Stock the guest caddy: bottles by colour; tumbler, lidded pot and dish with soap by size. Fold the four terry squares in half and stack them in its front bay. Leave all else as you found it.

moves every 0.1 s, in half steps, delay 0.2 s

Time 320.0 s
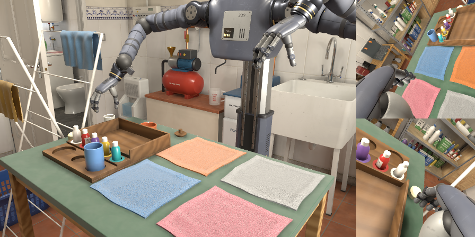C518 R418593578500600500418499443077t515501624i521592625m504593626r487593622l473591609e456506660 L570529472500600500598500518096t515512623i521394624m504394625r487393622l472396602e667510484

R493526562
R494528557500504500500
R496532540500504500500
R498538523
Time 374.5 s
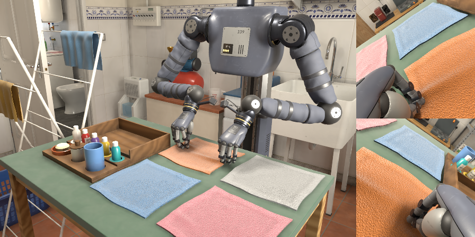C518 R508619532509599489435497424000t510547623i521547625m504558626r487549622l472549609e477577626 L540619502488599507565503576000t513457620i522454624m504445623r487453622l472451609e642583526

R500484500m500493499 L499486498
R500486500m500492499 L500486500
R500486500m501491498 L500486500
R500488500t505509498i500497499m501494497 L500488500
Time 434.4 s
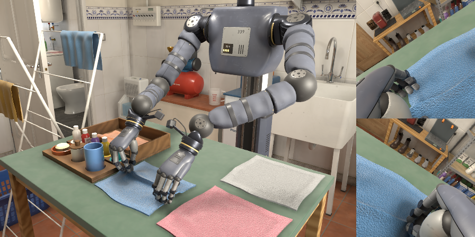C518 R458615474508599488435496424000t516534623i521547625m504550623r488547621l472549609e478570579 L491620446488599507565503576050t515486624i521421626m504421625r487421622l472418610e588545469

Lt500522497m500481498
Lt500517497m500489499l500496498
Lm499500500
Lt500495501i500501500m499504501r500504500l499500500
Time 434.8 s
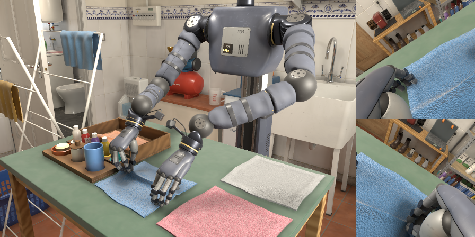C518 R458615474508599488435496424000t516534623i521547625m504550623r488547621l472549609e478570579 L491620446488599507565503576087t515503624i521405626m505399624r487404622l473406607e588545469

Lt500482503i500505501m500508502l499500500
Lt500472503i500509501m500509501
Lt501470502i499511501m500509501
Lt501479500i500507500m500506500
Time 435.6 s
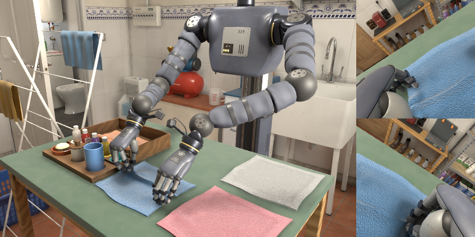C518 R458615474508599488435496424000t516534623i521547625m504550623r488547621l472549609e478570579 L491620447488599507565502576062t516488625i521416626m504406625r487408622l473408608e589545469

Lt499499500
Lm500504500r500504500l500503500
Lt499500500
Li500499500m500502500
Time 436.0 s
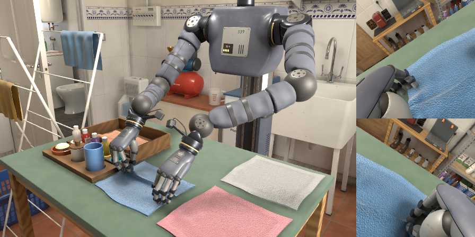C518 R458615474508599488435496424000t516534623i521547625m504550623r488547621l472549609e478570579 L491620446488599507565503576062t516490625i521416626m504409625r487416622l473414609e588545469

Lt499501500
L500500500
L500498500e501494498
L500496500499500502500e501492496
Le503496497
hold
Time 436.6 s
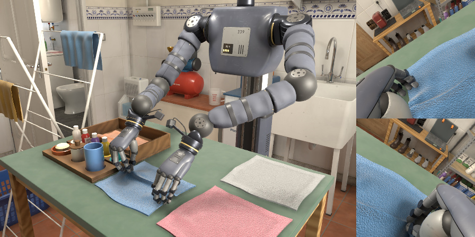C518 R458615474508599488435496424000t516534623i521547625m504550623r488547621l472549609e478571579 L491620446488599507565503576062t515490625i521415626m504411625r487418622l473416609e588544468

L500498500
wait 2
Lt500495500i500506500m500508500r500508500l500507500
Lt500491500i500510500m500512500r500512500l500512500
Lt500490500i500511500m500512500r500512500l500512500
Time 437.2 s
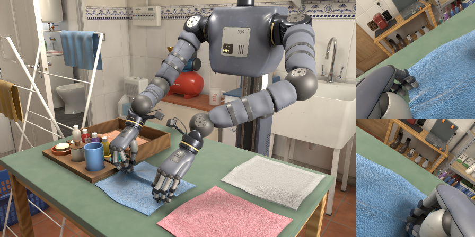C518 R458615474508599488435496424000t516534623i521547625m504550623r488547621l472549609e478571579 L491619446487599506565504576062t515491625i521415626m504411625r487418622l473416609e589544468

Lt500490500i500512500m500512500r500506500l500504500
Lt500491500i500507500m500505500r500503500l500503500
Lt500496500i500505500m500505500
Lt500495499i500505499r500505500l500506500
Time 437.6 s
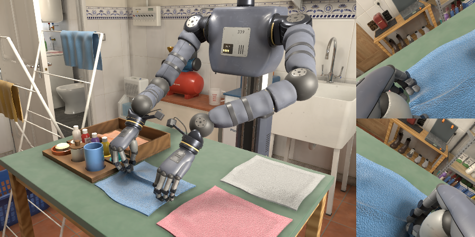C518 R458615474508599488435496424000t516534623i521547625m504550623r488547621l472549609e478571579 L491619446487599506565504576040t515481625i521427626m504425625r487430622l473428609e589544468

Lt501483495i500512497m500507498r500507500l500507500
Lt502477493i500514496m500508498l500506500
Lt501487496i500508498m500505499r500504500l500504500
L502500501t500499500i500502500r500503500l500503500
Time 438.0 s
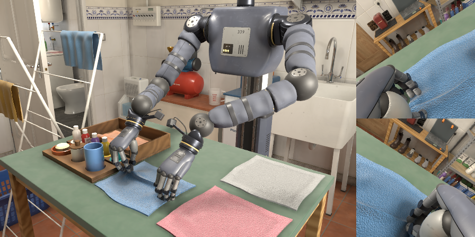C518 R458615474508599488435496424000t516534623i521547625m504550623r488547621l472549609e478571579 L491619446487599506565504576024t515472624i521436625m504431625r487435622l472433609e589544468

Lt499504502i500500501r500503500l500503500
Lt499505502i500500501m500500501
Lt499505502r500502500l500502500
Lr500502500l500502500
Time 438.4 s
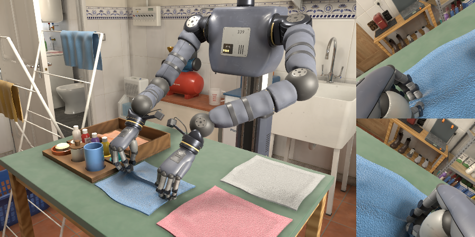C518 R458615474508599488435496424000t516534623i521547625m504550623r488547621l472549609e478571579 L491619446487599506565504576009t516462622i521442624m504435624r487440622l472438609e589544468

L501500502t500503501m500501500r500502500l500502500
Lr500502500
hold
L502500501l500501500
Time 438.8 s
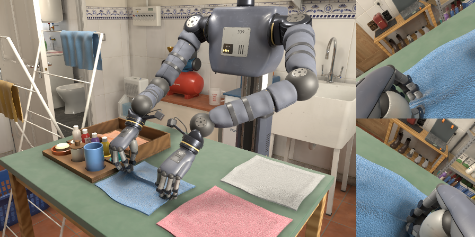C518 R458615474508599488435496424000t516534623i521547625m504550623r488547621l472549609e478571579 L491619447487599506565504576014t515467623i521441625m504436625r487442622l472440609e589544468

Lt500507501i500489501m500495501r500488500l500489500
Li500487501
Lm500496500r500491499l500490500
Lt500502500i500498500r500497500l501496500
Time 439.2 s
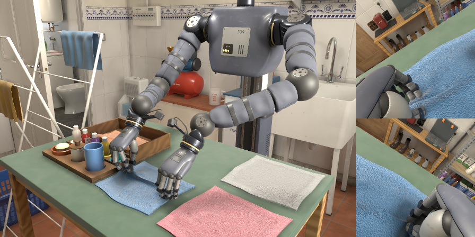C518 R458615474508599488435496424000t516534623i521547625m504550623r488547621l472549609e478571579 L491619447487599506565504576021t515471624i521436625m504434625r487438622l472436610e589544468

Lr500499500
L500500500
L500502500i500501500
Li500501500
L498504501
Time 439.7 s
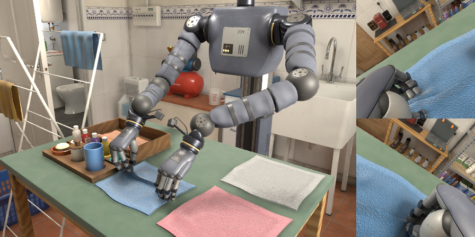C518 R458615474508599488435496424000t516534623i521547625m504550623r488547621l472549609e478571579 L491619447487599506565504576028t515474624i521431625m504432625r487431622l473429610e589544468

L498506499
hold
L500504500
hold
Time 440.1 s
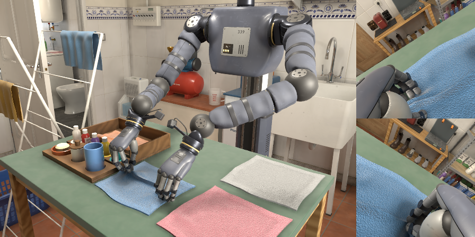C518 R458615474508599488435496424000t516534623i521547625m504550623r488547621l472549609e478571579 L491620447487599506565504576028t515475624i521432625m504432625r487431622l473429610e589544468

Lm500499501
hold
Lt500494500i500505500m500504501r500505500l500505500
Lm500505500
Li500506500m500505500r500505500l500505500
Lt500493500i500506500m500506500r500506500l500505500
Li500506500m500506500r500505500l500506500
Lt500497499i500506499m500506499r500506500l500506500
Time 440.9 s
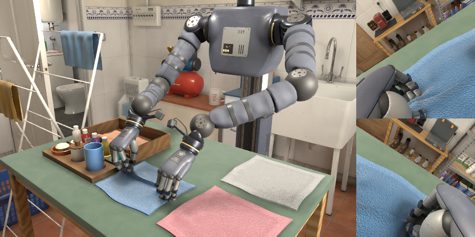C518 R458615474508599488435496424000t516534623i521547625m504550623r488547621l472549609e478571579 L491620447487599506565504576022t515473625i521437626m504435626r487436622l473434610e589544468

Li500507500m500507499r500506500l500506500
Li500506500m500507499r500506500l500506500
Li500506500r500506500l500506500
Li500507499m500507499r500506500l500506500
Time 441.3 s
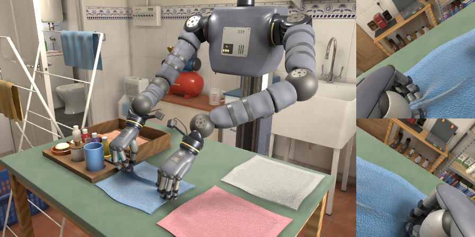C518 R458615474508599488435496424000t516534623i521547625m504550623r488547621l472549609e478571579 L491620447487599506565504576015t515471625i521443626m504440626r487443622l472441610e589544468

Li500507498m500507499r500506500l500506500
Li500507498
Lm500507499
Lt500492499i499504499m500503499
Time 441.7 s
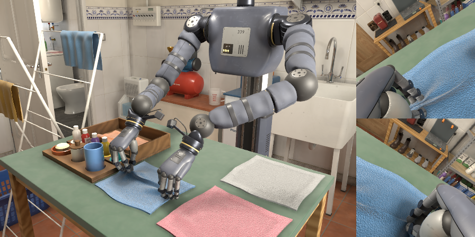C518 R458615474508599488435496424000t516534623i521547625m504550623r488547621l472549609e478571579 L491620446487599506565504576011t515472625i522448626m504445626r487450622l472448610e589544468

Lt502477493i498511495m500507496
Lt504464485i497519491m501511494
Lt505461482i497523489m501512494
hold
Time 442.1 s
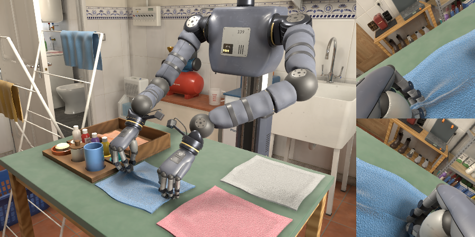C518 R458615474508599488435496424000t516534623i521547625m504550623r488547621l472549609e478571579 L491620446487599506565504576006t515469624i521449626m504447626r487452622l472451610e589544468

Lm501512494
Lt505462481i497524488m501514493
hold
hold
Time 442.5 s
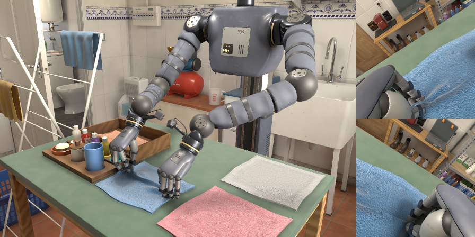C518 R458615474508599488435496424000t516534623i521547625m504550623r488547621l472549609e478571579 L491620446487599506565504576003t515467624i521450626m504448626r487452622l472451610e589544468

Lm496513493
hold
L502502501
L502498501
L502494501
L500488500
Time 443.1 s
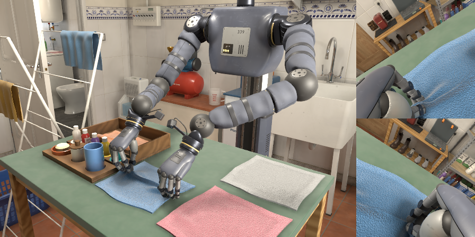C518 R458615474508599488435496424000t516534623i521547625m504550623r488547621l472549609e478571579 L491620446487599506565504576003t516467624i521450626m509448626r487453622l472451610e589544468

L500482500
L500482500
R500496500 L500482500
R500492500 L500482500
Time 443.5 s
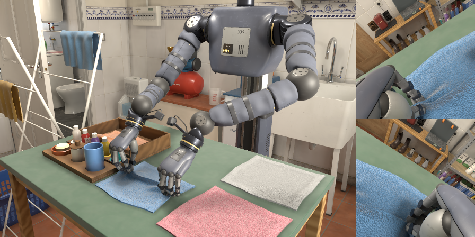C518 R458615474508599488435496424000t516534623i521547625m504550623r488547621l472549609e478571579 L491617447487599506565504576003t516467624i521450626m509448626r487453622l472451610e590543467

R500488500 L500482500
R500484500 L500484500
R498482501 L498484501
R498484501 L498484501
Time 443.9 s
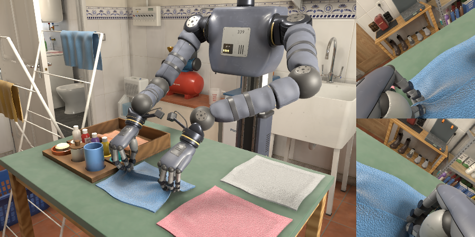C518 R458614474508599488435496424000t516534623i521547625m504550623r488547621l472549609e477570579 L491613447487599506565504576003t516467624i521450626m509448626r487453622l472451610e591542466

R500488500 L500488500
R500494500501500498500 L502494499
R501498502
L499498498
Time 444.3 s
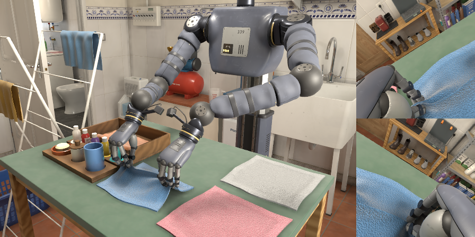C518 R458610474508599488435496424000t516534623i521547625m504550623r488547621l472549609e477570579 L491610447487599506565504576003t516467624i521450626m509448626r487453622l472451610e591540466

hold
R500500500
hold
R500496500 L501498502
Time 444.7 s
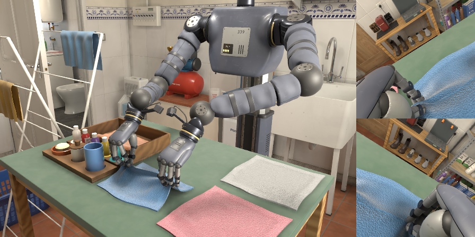C518 R458610474509599488435497424000t516534623i521547625m504550623r488547621l472549609e477570579 L491610446487599506565504576003t516467624i521450626m509448626r487453622l472451610e591540466

R500494500 L501494502
R500488500 L500488500
R501484502 L500482500
R501476502 L500476500
R500472500 L500472500
